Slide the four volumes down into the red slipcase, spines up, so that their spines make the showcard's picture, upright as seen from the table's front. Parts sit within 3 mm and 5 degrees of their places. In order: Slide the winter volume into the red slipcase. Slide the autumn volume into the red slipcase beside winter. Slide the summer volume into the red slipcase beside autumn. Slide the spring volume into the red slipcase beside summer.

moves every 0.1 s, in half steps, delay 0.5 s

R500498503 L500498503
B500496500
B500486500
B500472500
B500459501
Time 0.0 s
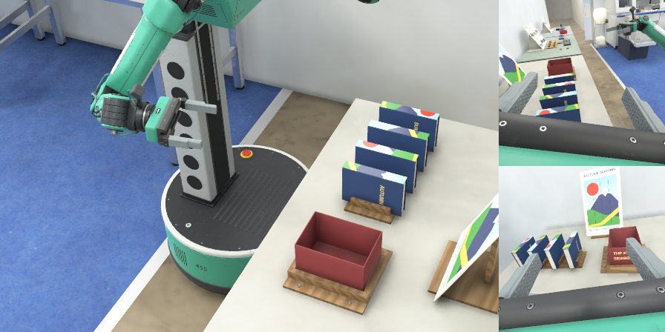C542 R458770580597507476476503403110e380815668 L587753690443507418422526556110e572805793

B500450501
R494502495 B500444501
B500440501
B500441501
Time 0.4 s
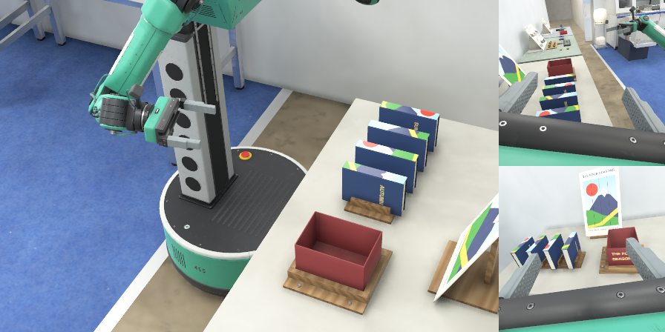C542 R456769576597507476476503403110e377815663 L586753686443507418422526556110e569805788

B500445500
B500453500
B500463500
B500477500
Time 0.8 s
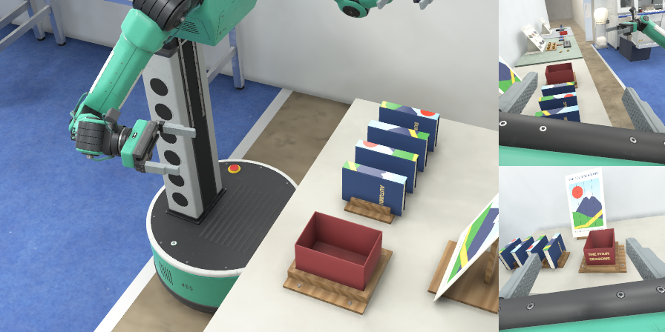C542 R444770554597507477476503403110e366815642 L573753664444507418422526556110e557805767

B500491500
hold
hold
hold
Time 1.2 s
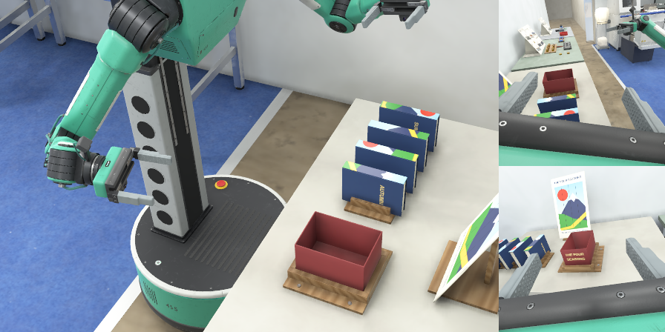C542 R433770535597507477476504403110e356815624 L562753645444507418422526556110e547805749

hold
hold
hold
hold
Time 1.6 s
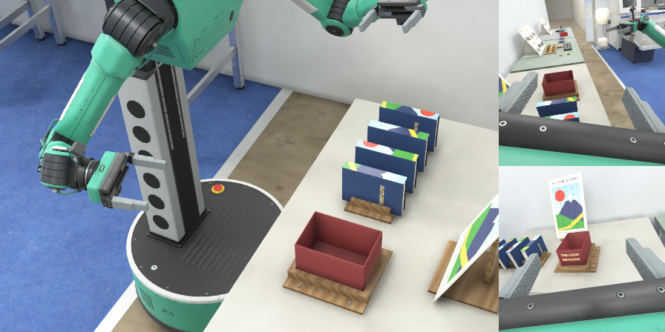C542 R433769534597507477476503403110e355815622 L562753645444507418421526556110e546805748

R521500517498498501460 L499498506
R544504531496496501460 L496498508
R571508549490490503460 L495498514
R589510563482480506460 L496498518
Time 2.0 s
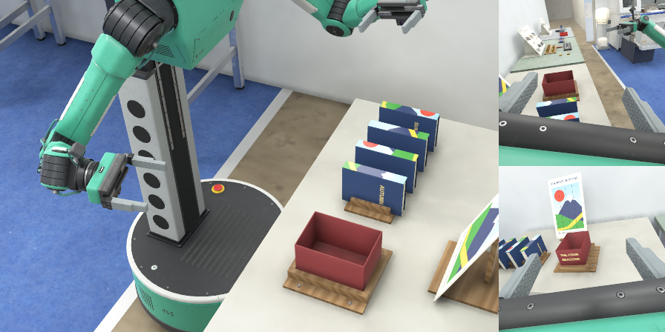C542 R432770533597507477476504403110e355815622 L562753643444507418422526556110e546805747

R595512571473468511500 L494498522
R596514572464460512500 L491498525
R588512568460454513500 L489498529
R581514566458452515500 L487500533
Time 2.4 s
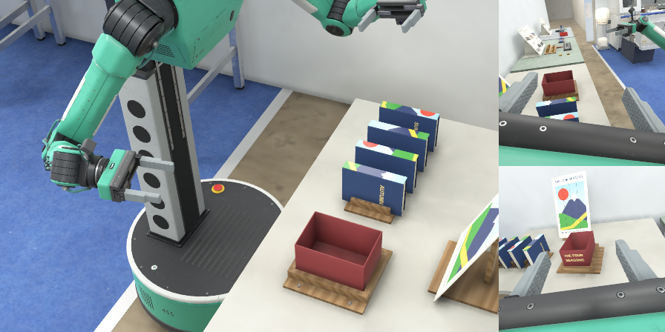C542 R442771539598508480480499402066e357816623 L561753645444507418421526556110e545805748

R577514564458452515500e522482407 L487498535
R580516565457450516500e528476395 L488498540
R579516563457450516500e533464386 L489498541
R578516561457450516500e541454380 L488498540
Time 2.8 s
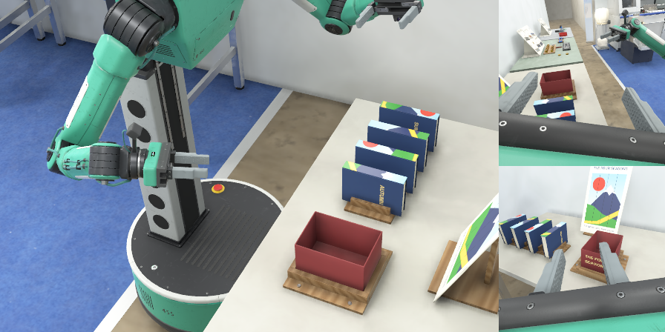C542 R463774554599514506509474404045e360817613 L560753650444507418421526556110e544806753

R575516561457452516500e553446376 L486500541
R572516558457452516500e567440377 L486498544
R570514555458454515500e583438385 L486498544
R568514551461456515500e597444403 L488498540
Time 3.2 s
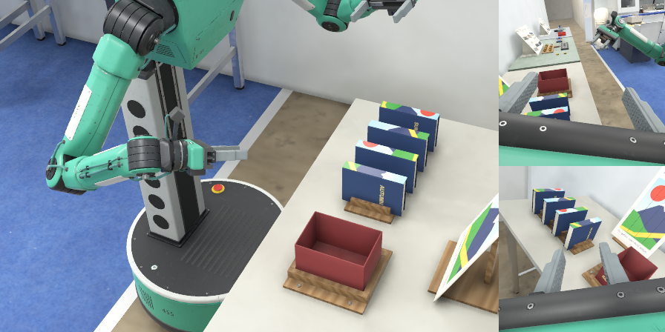C542 R480778568589531533545449427045e366812592 L558753658444507417421526556110e542807759

R562514548461456515500e621464427 L487498538
R563514545461458512500e637484452 L489498539
R567514547461458512500e648488469 L488500537
R571512549460454513500e658480479 L488498537
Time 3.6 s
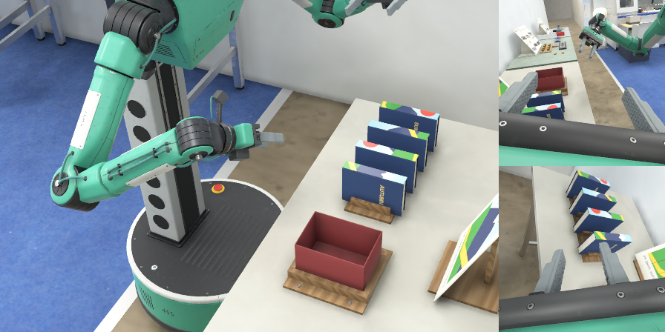C542 R497782581569554549572439467045e380800566 L555753667444507417421526556110e539808767

R573512549457452516500e665474491 L487498538
R573514549457452516500e656458496 L488500537
R573512549458452515500e641426490 L490498533
R572510548457452513500e632404491 L489498529
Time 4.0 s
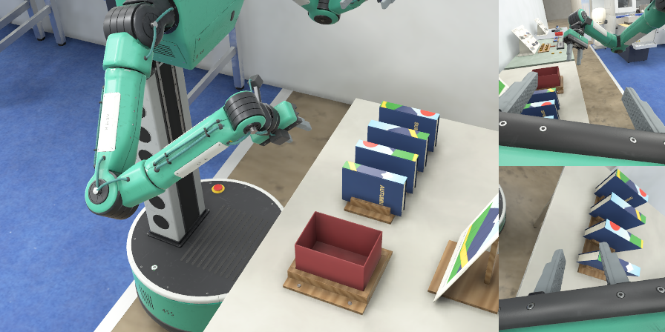C542 R511786591546574549582443510045e408794554 L552753674444507418421526556110e535809773

R577510547457454513500e631394503 L490498523
R581512549460456513500e634392523 L492498519
R588512551466462511500e626402542 L494498515
R593512555475470507500e617432564 L495498509
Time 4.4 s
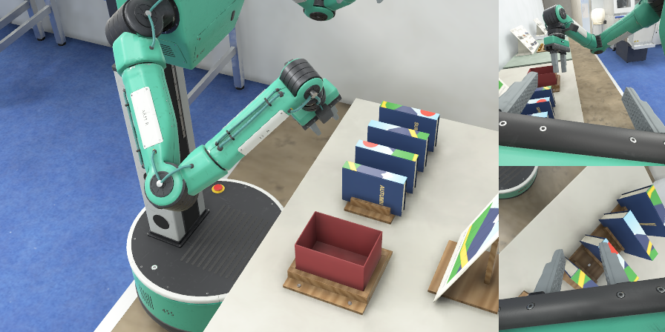C542 R528789602520592534575463555045e442784552 L551753682444507418421526556110e532809779

R582510550484480505500e594466569 L494498505
R562508541
R536504528499498498500
R513500510 L496498498
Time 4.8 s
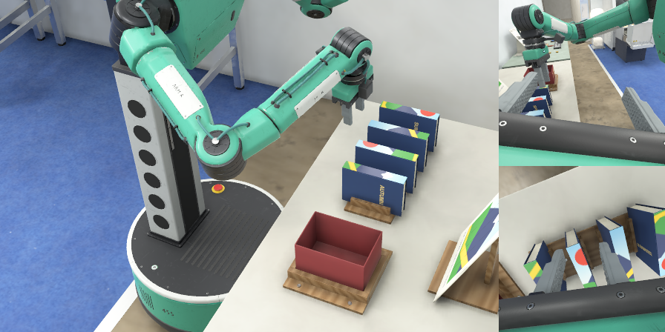C542 R547792612503600508554492584045e471761557 L549753686444507418421526556110e530809783

hold
R497500500502500499500
hold
hold
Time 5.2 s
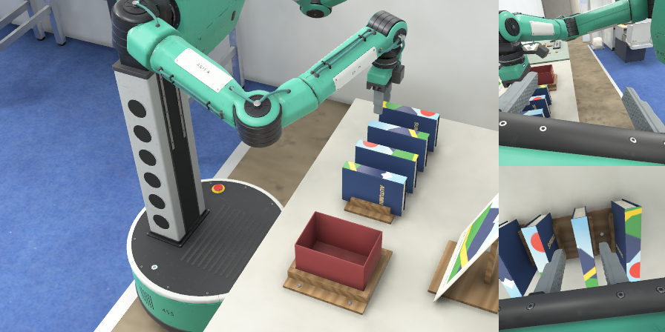C542 R561794621499600499546501589045e486756569 L549753687444507418421526556110e529809783

hold
R494496499 L493496498
hold
hold
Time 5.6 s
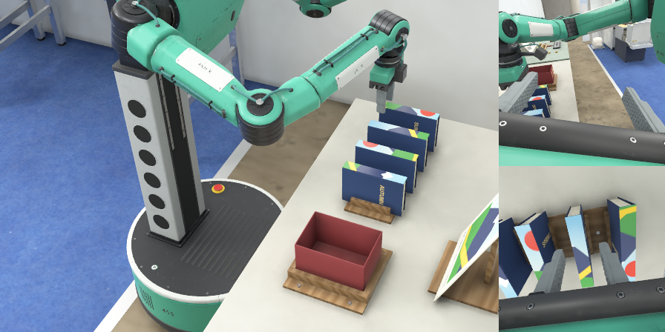C542 R562794621500600500546500589045e486756569 L549753687444507418421526556110e529809783

hold
R505512491
R517530482
R523546474498500501500
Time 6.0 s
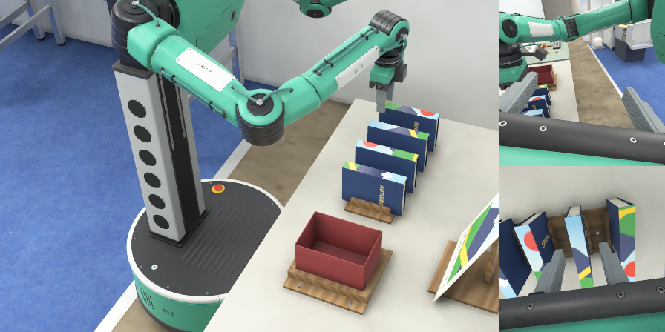C542 R561794621500600500546500589045e486756569 L549753687444507418421526556110e529809783

R525552473
R523546480
R516536488
R510528493
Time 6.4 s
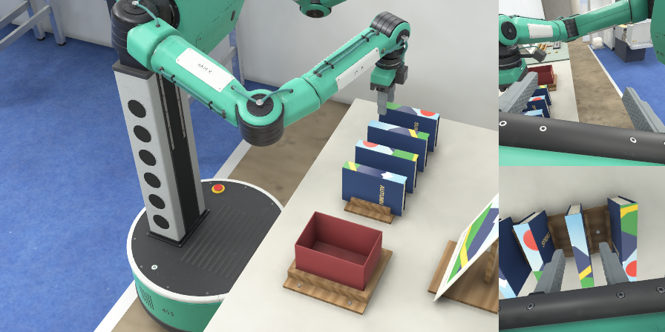C542 R563797619500600500546500589045e486757570 L549753687444507418421526556110e529809783

R505522494500500500460
R502510496500500500460
R499502498499500498468
L497498500
